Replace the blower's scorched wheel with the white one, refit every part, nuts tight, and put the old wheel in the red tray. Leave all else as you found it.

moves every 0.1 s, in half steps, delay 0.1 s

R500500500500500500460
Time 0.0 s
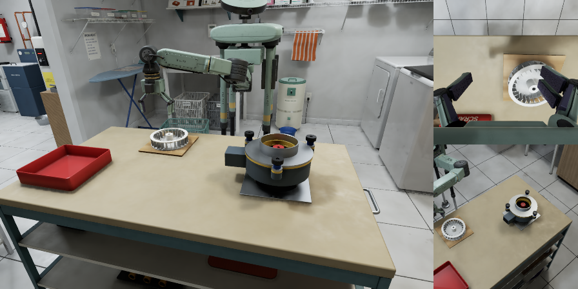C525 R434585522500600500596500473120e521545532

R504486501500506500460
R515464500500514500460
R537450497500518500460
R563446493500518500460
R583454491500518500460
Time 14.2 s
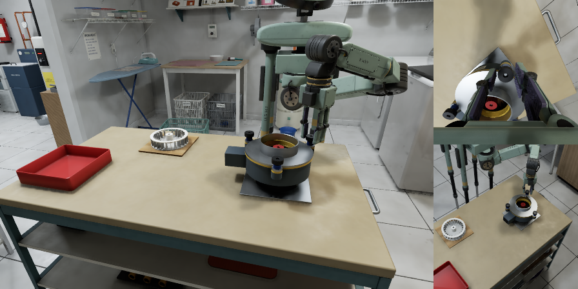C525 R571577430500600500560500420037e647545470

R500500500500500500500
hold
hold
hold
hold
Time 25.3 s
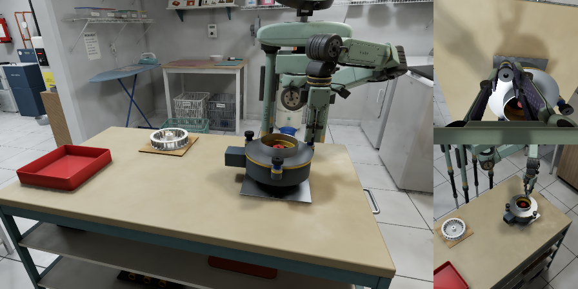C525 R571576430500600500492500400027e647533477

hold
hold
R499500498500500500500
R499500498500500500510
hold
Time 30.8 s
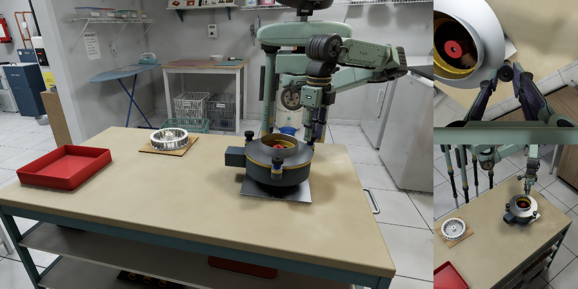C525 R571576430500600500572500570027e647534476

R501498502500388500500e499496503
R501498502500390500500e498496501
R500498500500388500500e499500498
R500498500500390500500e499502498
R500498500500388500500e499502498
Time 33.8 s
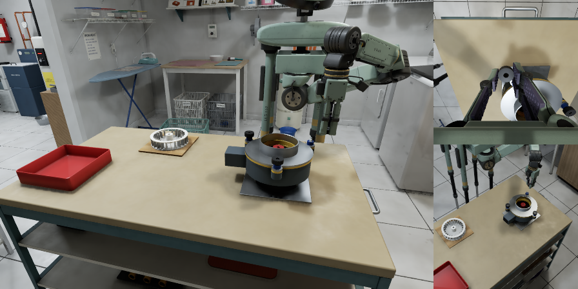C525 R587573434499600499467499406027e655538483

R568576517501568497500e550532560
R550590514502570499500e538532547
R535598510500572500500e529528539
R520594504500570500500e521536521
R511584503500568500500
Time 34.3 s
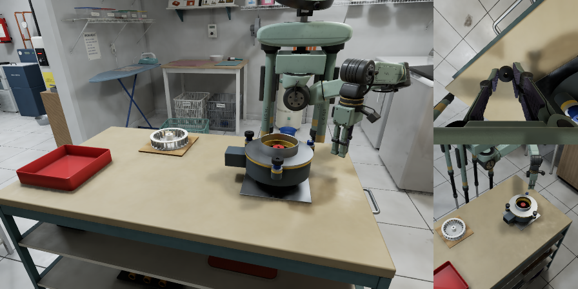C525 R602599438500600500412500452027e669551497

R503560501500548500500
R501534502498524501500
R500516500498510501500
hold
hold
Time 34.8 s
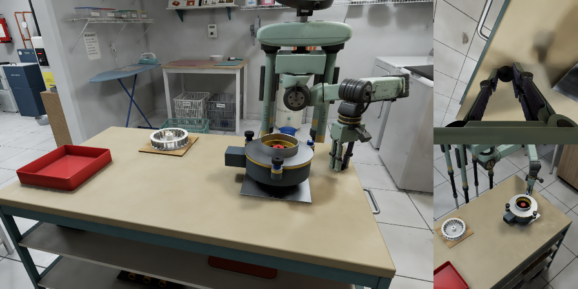C525 R602608438500600500403500474027e670558497

R500500500500500500518
hold
hold
hold
hold
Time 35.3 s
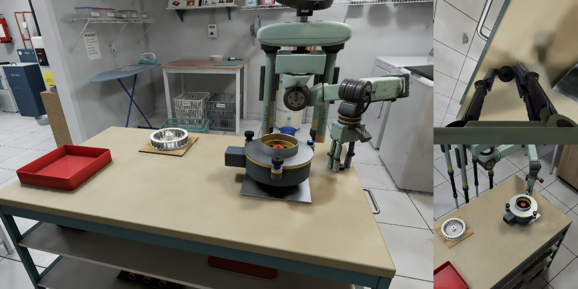C525 R602608438500600500403500474045e670558497

hold
R500486500500504500500
R500462500500510500500
R497434499500530500500e490454503
R493412498502556499500e485440500
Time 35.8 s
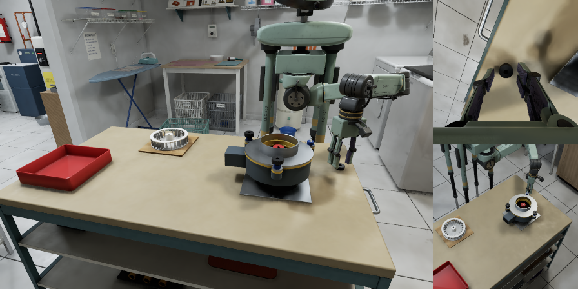C525 R602602438500600500402500481045e670556497

R484398496502574499500
R472398492500580500500e471454473
R454410487500578500500e460446464
R435422485500578500500e449458444
R418444479500580500500
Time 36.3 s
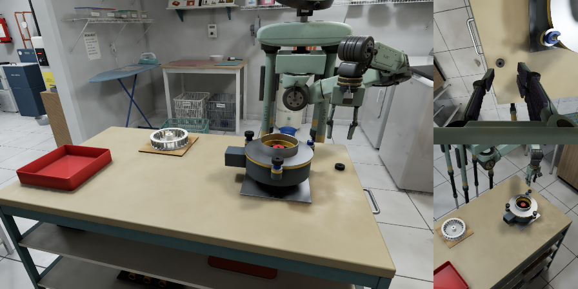C525 R594576436500600500412500548045e663542492

R406470473500580500500
R411494475500578500500
R430510482500578500500e451508444
R457512488500560500500e472492477
R482506495498530501500e488488495
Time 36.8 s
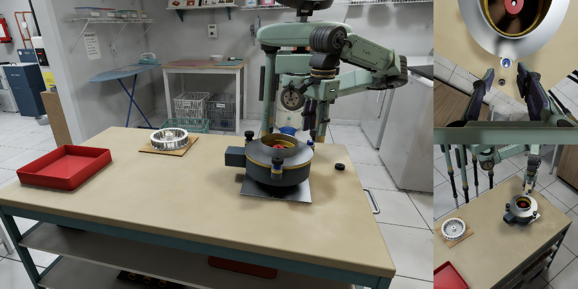C525 R572572430501600501467500595045e647540473

hold
hold
hold
R500520500
R500538500
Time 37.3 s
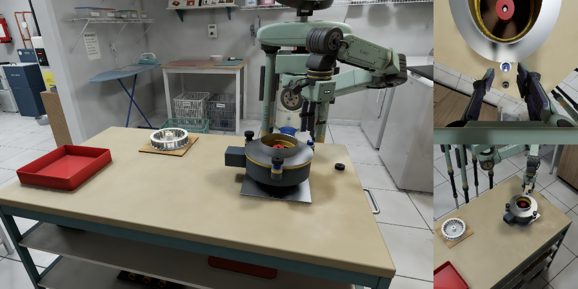C525 R571572430500600500474500597045e646539472

R502538499
R500528500
R500516500
hold
hold
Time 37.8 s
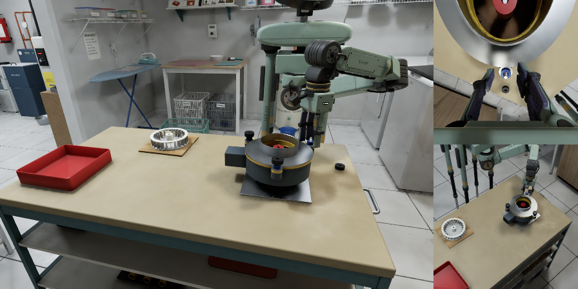C525 R571580430500600500474500597045e648543472

R500500500500500500463
hold
hold
hold
hold
hold
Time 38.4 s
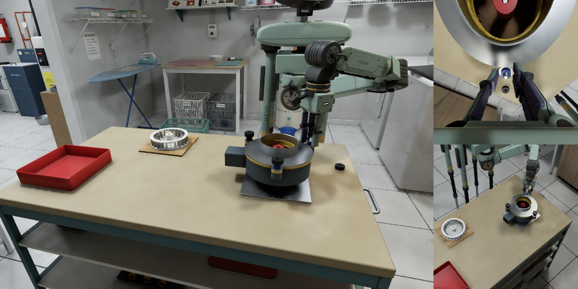C525 R571580430500600500474500597024e648543472

hold
hold
hold
hold
hold
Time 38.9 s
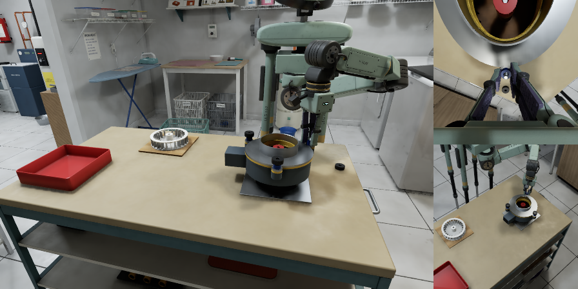C525 R571580430500600500474500597017e648543472

hold
R500484500
R500468500
R502462499500508500500
R506468492500518500500
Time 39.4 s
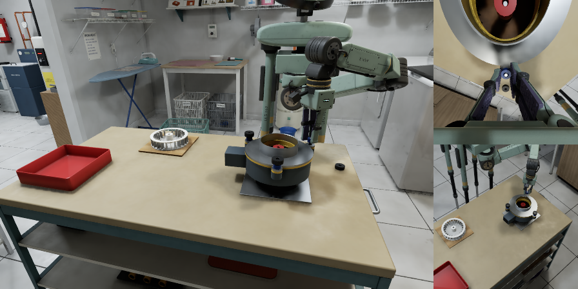C525 R571577430500600500474500597017e647541472

R518480469500536500500
R533494444502554499500e497500497
R542502426500562500500e494502494
R549504416498564501500e494502494
R550522418498564501500e493506490
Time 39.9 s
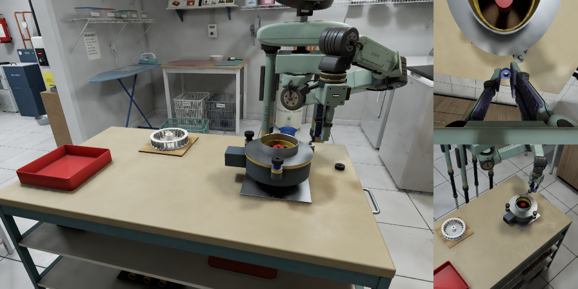C525 R578572419500600501512499599017e646541471

R547540423497564499500e495522485
R539562436497564499500e500528487
R528580449498564501500e506528494
R520592464498564501500e513540496
R512594479497564499500
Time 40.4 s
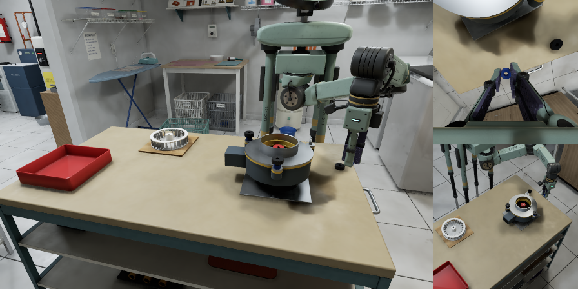C525 R590587400500600501570500571017e646549467

R507590489497564499500
R503574495500560500500
R501554497500542500500
R500530500500520500500
R501514502
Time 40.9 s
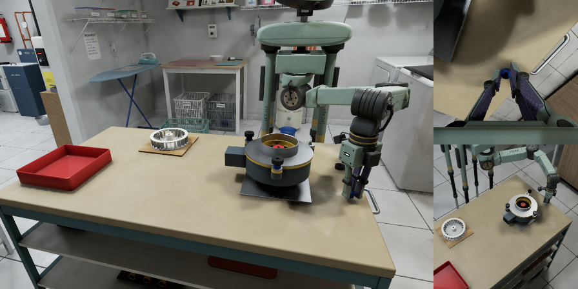C525 R591606397500600500595500530017e648559466

R500504500
hold
hold
R500500500500500500528
hold
hold
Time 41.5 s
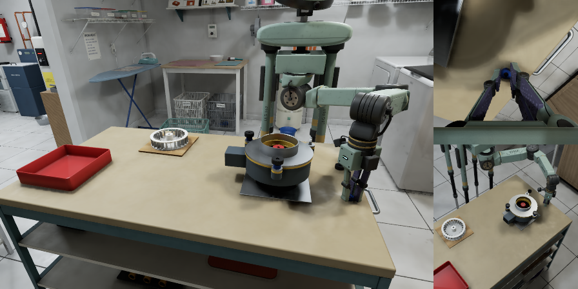C525 R591608397500600500596500527019e648560466

hold
hold
hold
hold
hold
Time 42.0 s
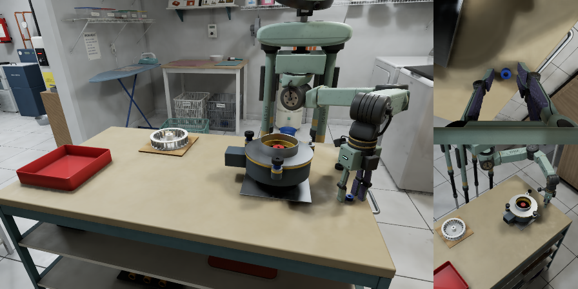C525 R591608397500600500596500528045e648560466

R500490500500508500500
R500470500500522500500
R498448501500532500500
R495432504500534500500e489452504
R490420507500536500500e485436507
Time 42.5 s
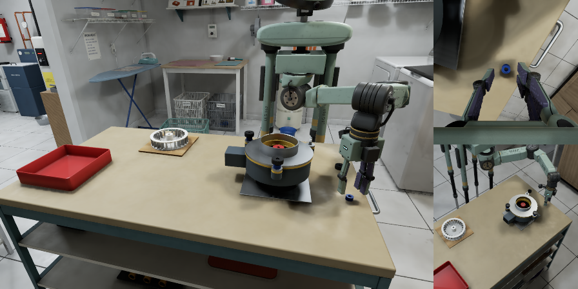C525 R591600398500600500599500510045e647557466

R486416510500536500500e482446503
R479414513500536500500
R470420518500534500500
R460428527500534500500
R449440537500536500500
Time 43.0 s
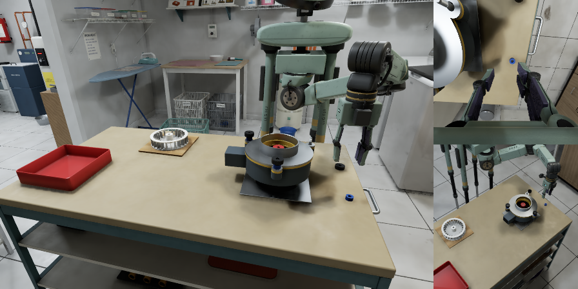C525 R585577401500600500597500477045e643544467

R438458542502534499500
R433476546502534499500
R429490547500534500500
R425496550500536500500
R425500550501536502500
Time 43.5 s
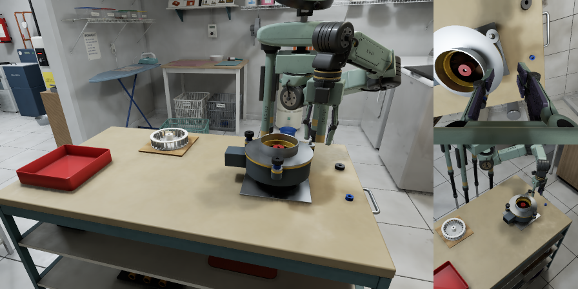C525 R565569415501600499582499443045e635539463

R424500551503534501500
R425502550502534499500
R425500550500536500500e461492483
R427500550501534502500
R427502550501534502500
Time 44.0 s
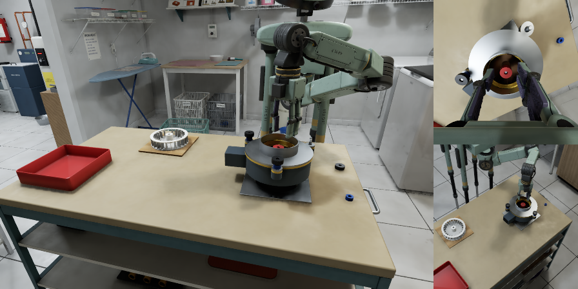C525 R546569427501600500562499421045e627538459

R427504550500536500500
R427504550500536500500
R438506542501534502500
R451510532503534501500
R472508519502526499500
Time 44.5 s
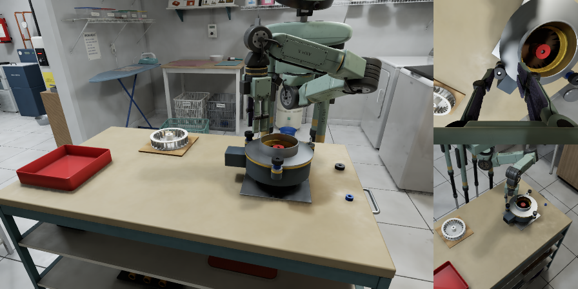C525 R528570440500600500533500406045e613539453

R488504508500514500500
hold
hold
R500514500
R500528500
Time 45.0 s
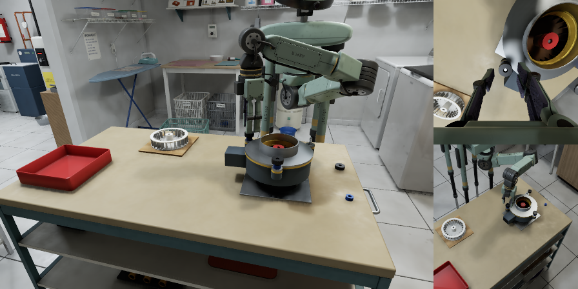C525 R525571442500600500524500403045e610540452

R500530500
R500520500
R500510500
R500504500
hold
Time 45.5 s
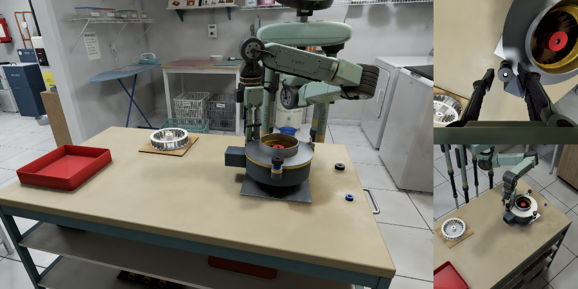C525 R525577442500600500524500403045e611543451

R500500500500500500472
hold
hold
hold
hold
hold
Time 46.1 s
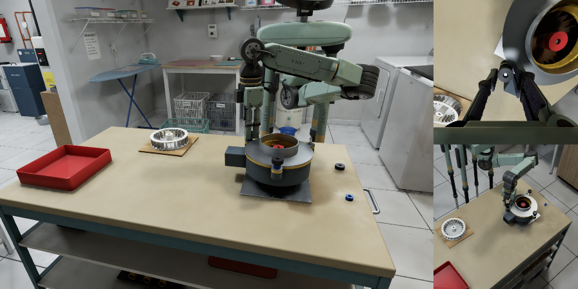C525 R525577442500600500524500403028e611543451

hold
hold
hold
hold
R500500500500452500500e505476511
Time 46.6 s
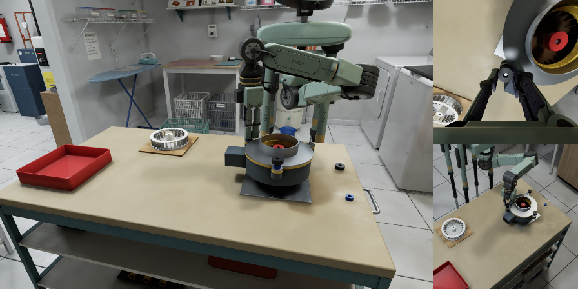C525 R525577442500600500524500403027e611543451

R500500500500406500500
R500500500500390500500
R500500500500388500500e507474515
R500500500500392500500e500484508
R500500500500390500500e501494504
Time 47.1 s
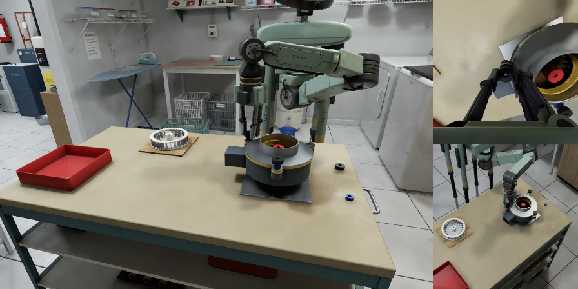C525 R525577442500600500584500446027e613535455

R500500500500388500500e499494503
R500500500500388500500e499504498
R500500500500386500500e499502498
R500500500500388500500e499502498
R500500500500390500500e499494503
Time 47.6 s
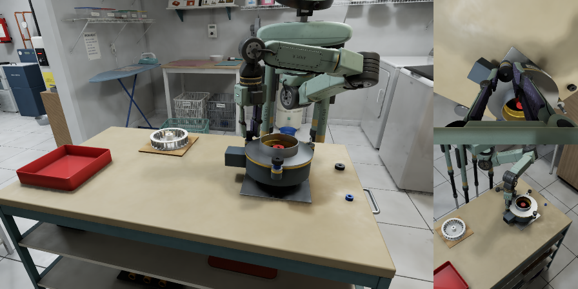C525 R525577442500600500589500546027e613535455

R500500500500392500500e499496503
R500500500500388500500e497502499
R500500500500390500500e500500500
R500500500500388500500e499504498
R500500500500388500500e499502498
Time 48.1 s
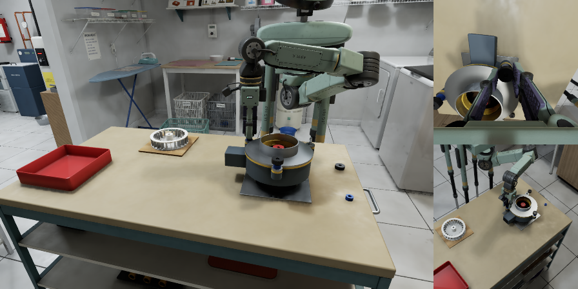C525 R525577442500600500506500600027e613534455

R500500500500390500500e499502498
R500500500500390500500e501494504
R500500500500388500500e501496502
R500500500500388500500e499502498
R500500500500390500500e500500500
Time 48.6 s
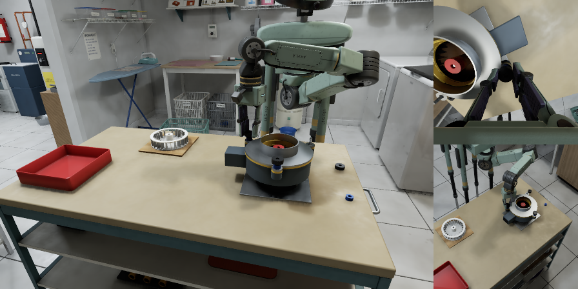C525 R525577442500600500416500554027e613534455

R500500500500388500500e499504498
R500500500500386500500e500502500
R500500500500388500500e500502500
R500500500500388500500e501494504
R500500500500390500500e501496502
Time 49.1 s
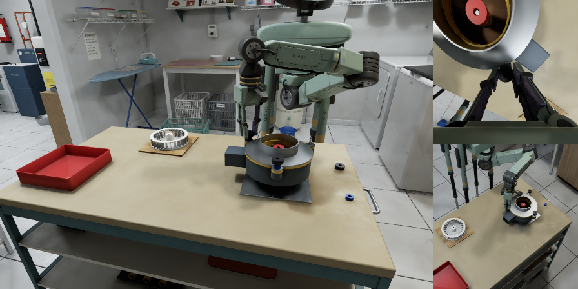C525 R525577442500600500411500454027e613534455

R500500500500388500500
R500500500500396500500e503470518
R500500500500434500500
R500500500500476500500
hold
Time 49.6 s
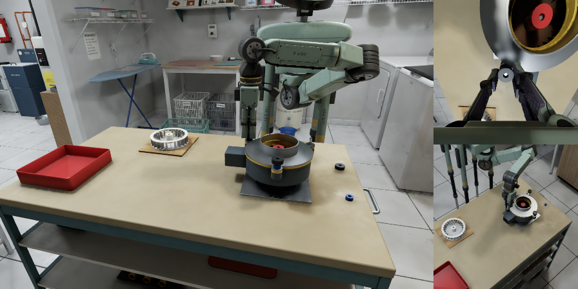C525 R525577442500600500481500402027e613529458

hold
R500500500500500500510
hold
hold
hold
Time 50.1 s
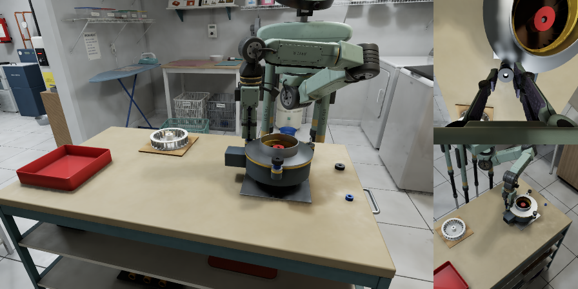C525 R525577442500600500482500402035e613529458

R500500500500508500500
R500500500500546500500
R500500500500588500500
R499500498500608500500
R499500498500612500500e492548473
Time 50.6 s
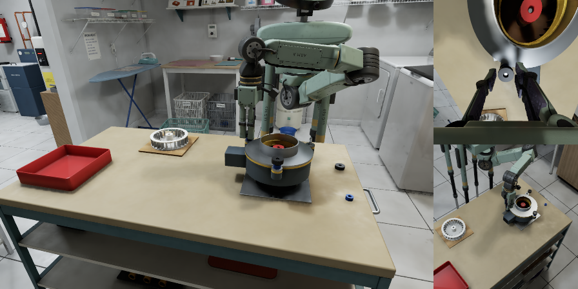C525 R525577442500600500441500419037e613535455

R500502500500610500500
R500502500500610500500
R500500500500610500500e496516493
R500500500500608500500e500500500
R500500500498612501500e503494503
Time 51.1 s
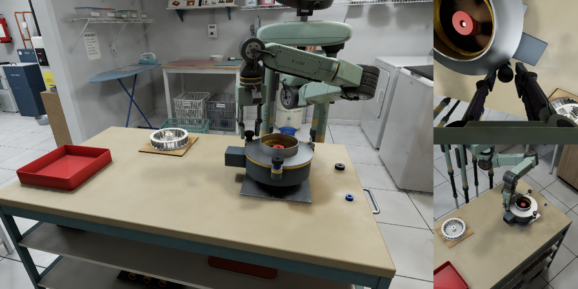C525 R525577442500600500400500509037e611543451

R500500500500612500500e500500500
R500500500500612500500e501498502
R500500500500612500500e500502500
R500500500500612500500e500500500
R500500500500612500500e499502498
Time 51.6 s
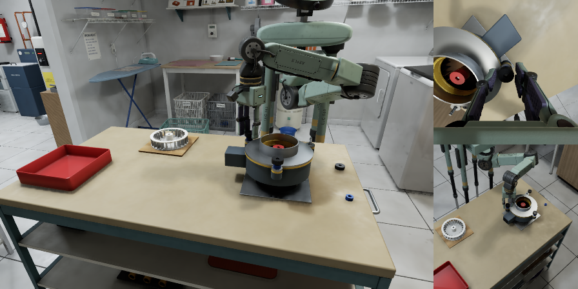C525 R525577442500600500449500586037e611543451

R500500500500610500500e503498501
R500500500500610500500e500502500
R500500500500610500500e500500500
R500500500500612500500e499504498
R500500500500610500500e500498500
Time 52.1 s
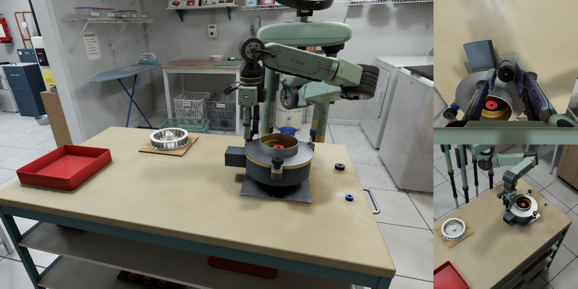C525 R525577442500600500549500587037e611543451

R500500500500610500500e497502499
R500500500500612500500e501496502
R500500500500610500500e500502500
R500500500500608500500e500500500
R500500500502608499500e499502498
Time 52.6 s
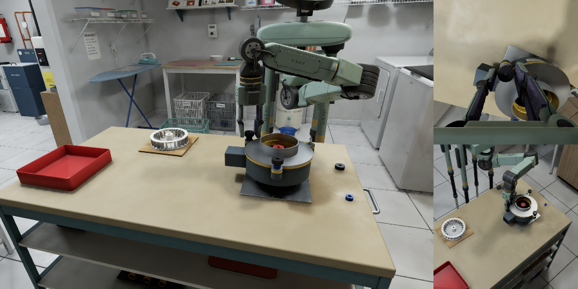C525 R525577442500600500600500501037e611543451

R500500500500608500500e500498500
R500500500500610500500
R500500500500612500500e497510497
R500500500500602500500e500500500
R500500500500564500500
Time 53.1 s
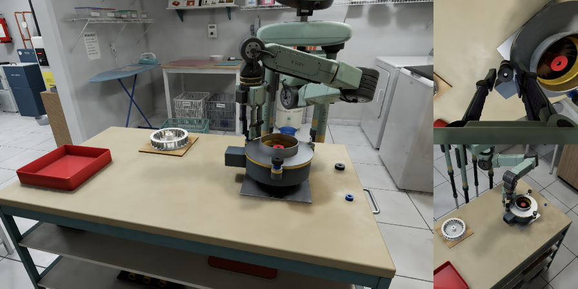C525 R525577442500600500551500414037e611545450

R500500500500522500500
hold
hold
R501500502500500500480
R500500500
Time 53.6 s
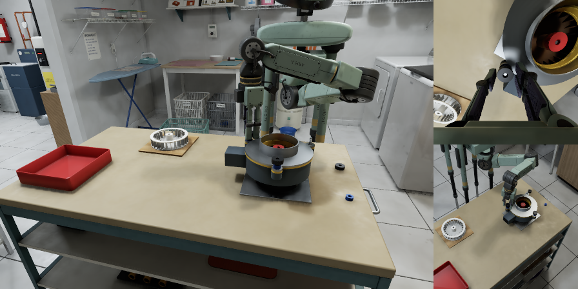C525 R525577442500600500525500403037e611545450

hold
hold
hold
hold
hold
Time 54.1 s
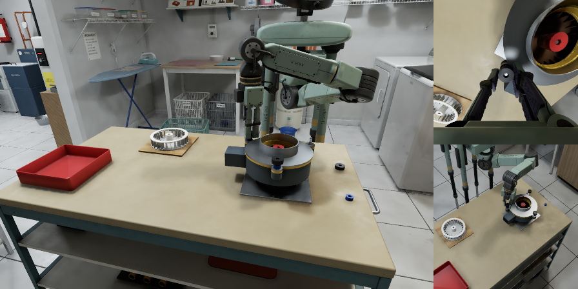C525 R525577442500600500525500403027e610545450

hold
R499500498500492500500
R499500498500454500500
R501500497500412500500e510462518
R501500497500390500500
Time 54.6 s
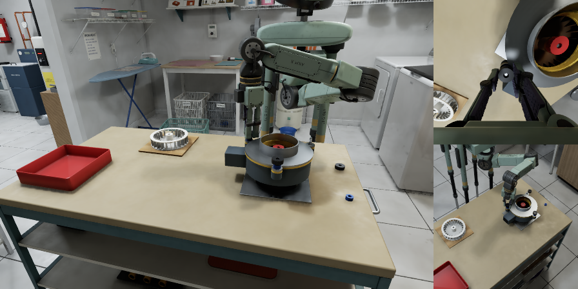C525 R525577442500600500547500412027e612541452

R501500497500388500500
R501500497500388500500
R502500499499388498500e503482510
R502500499499388498500e499502498
R502500499500388500500e498498501
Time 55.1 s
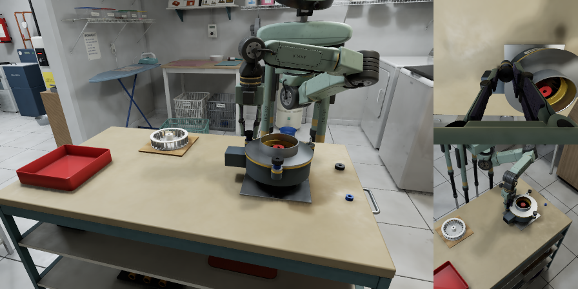C525 R525577442500600500599500486027e613534455

R502500499500388500500e499496503
R502500499499388498500e499494503
R500500500500388500500e497502499
R500500500500390500500e500500500
R500500500502388499500e497500499
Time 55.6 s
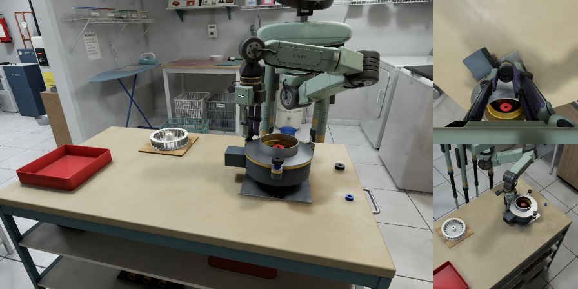C525 R525577442500600500562500579027e613534455

R500500500502388499500e499504496
R500500500500388500500e500500500
R500500500500392500500e499496503
R500500500500390500500e499494504
R500500500500388500500e499504498
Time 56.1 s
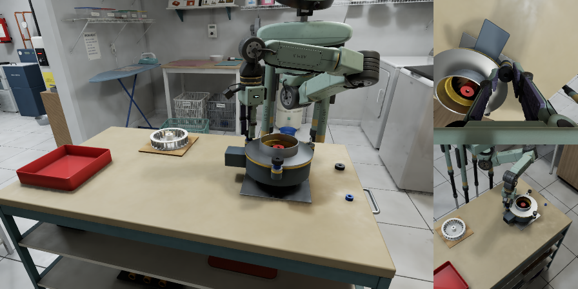C525 R525577442500600500464500593027e613534455

R500500500500388500500e499502498
R500500500500388500500e499502498
R498500501500390500500e497504497
R498500501500390500500e498498501
R498500501500388500500e499504498
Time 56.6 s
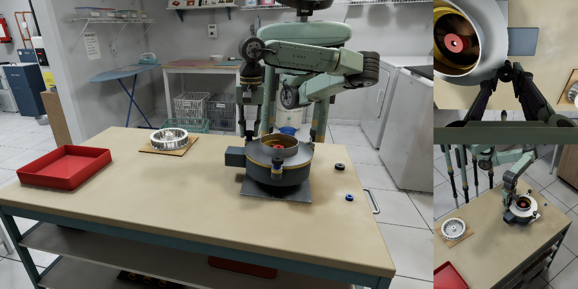C525 R526577442500600500400500504027e613534455

R499500498500390500500e501496502
R499500498500390500500e501498502
R499500498500388500500e502490506
R499500498500388500500e502478512
R499500498500398500500e500488506
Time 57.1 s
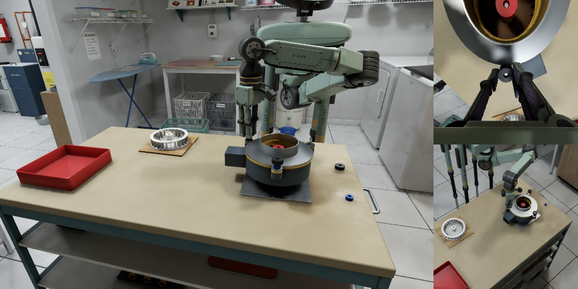C525 R525577442500600500446500416027e613532457

R499500498500434500500
hold
R499500498500496500500
hold
hold
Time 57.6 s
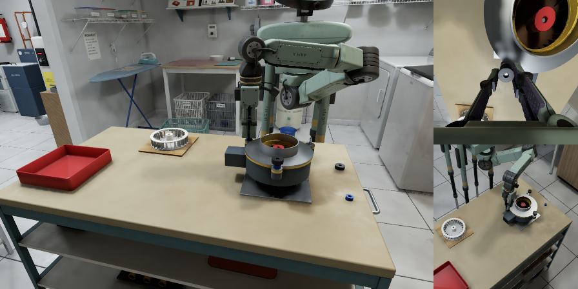C525 R525577442500600500483500401027e613531457

R499500498500502500510
hold
hold
R500500500500500500500
R500500500500508500500
